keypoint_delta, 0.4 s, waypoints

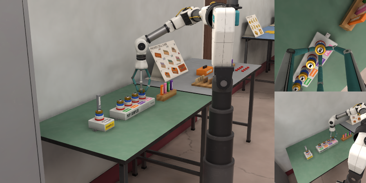R 17 693 2322, 0 100 0, 84 0 -54, 32, tips 0 -26 199, 24 13 199, -11 7 199. Base. Camera 795, 0 29 96, 100 2 0

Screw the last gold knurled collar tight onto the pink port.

R500500501491499505507499495t500494500i505503500m495503500
